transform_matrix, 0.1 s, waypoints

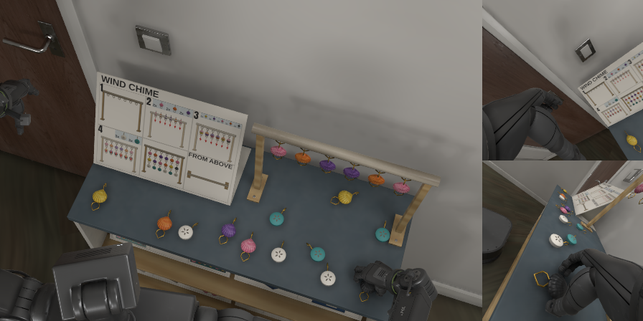R 341 -528 777, -1 0 -100, 53 85 0, 50, tips 12 8 105, 20 70 105, 5 71 105, -9 34 56, -18 33 50. L 478 308 1237, 0 0 -100, -100 0 0, 81, tips 13 10 103, 18 -89 104, 3 -90 105, -11 -90 102, -24 -88 86. Base. Camera -169 -264 2455, 44 7 -90, 15 -99 0
right matrix: -0.851 0.525 -0.007 0.341 0.525 0.851 0.004 -0.528 0.008 0.000 -1.000 0.777; gripper: 0.050; thumb: 0.012 0.008 0.105; index: 0.020 0.070 0.105; middle: 0.005 0.071 0.105; ring: -0.009 0.034 0.056; little: -0.018 0.033 0.050
left matrix: 0.001 -1.000 -0.002 0.478 -1.000 -0.001 0.001 0.308 -0.001 0.002 -1.000 1.237; gripper: 0.081; thumb: 0.013 0.010 0.103; index: 0.018 -0.089 0.104; middle: 0.003 -0.090 0.105; ring: -0.011 -0.090 0.102; little: -0.024 -0.088 0.086
base: 0.000 0.000 0.000

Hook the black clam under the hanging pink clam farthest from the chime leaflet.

right matrix: -0.850 0.527 0.003 0.341 0.527 0.850 0.005 -0.527 0.000 0.006 -1.000 0.776; gripper: 0.048; thumb: 0.013 0.010 0.105; index: 0.020 0.067 0.105; middle: 0.005 0.068 0.105; ring: -0.009 0.034 0.055; little: -0.017 0.033 0.049
left matrix: 0.001 -1.000 -0.001 0.477 -1.000 -0.001 0.000 0.308 0.000 0.001 -1.000 1.237
